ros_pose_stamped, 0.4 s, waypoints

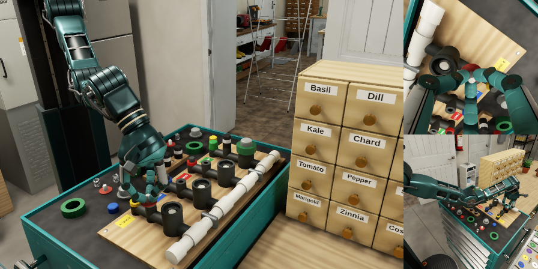R 691 -79 96, 0 0 -100, -95 -32 0, 6, tips 0 -11 152, 11 6 152, -9 5 152. Base. Camera 1226 -330 504, -73 54 -42, 61 79 -4
pose: {position: {x: 0.6908, y: -0.0787, z: 0.0959}, orientation: {x: 0.813, y: -0.582, z: -0.002, w: 0.000}}
gripper: {position: 0.0062}
thumb: {thumb_x: 0.0000, thumb_y: -0.0108, thumb_z: 0.1518}
index: {index_x: 0.0112, index_y: 0.0065, index_z: 0.1525}
middle: {middle_x: -0.0091, middle_y: 0.0053, middle_z: 0.1524}
base: {forward: 0.0000, left: 0.0000, turn_left: 0.000}

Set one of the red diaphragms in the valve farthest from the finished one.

pose: {position: {x: 0.7240, y: -0.0447, z: 0.0951}, orientation: {x: 0.811, y: -0.586, z: 0.000, w: -0.001}}
gripper: {position: 0.0000}
thumb: {thumb_x: 0.0000, thumb_y: 0.0009, thumb_z: 0.1459}
index: {index_x: -0.0049, index_y: -0.0030, index_z: 0.1421}
middle: {middle_x: 0.0067, middle_y: -0.0041, middle_z: 0.1420}
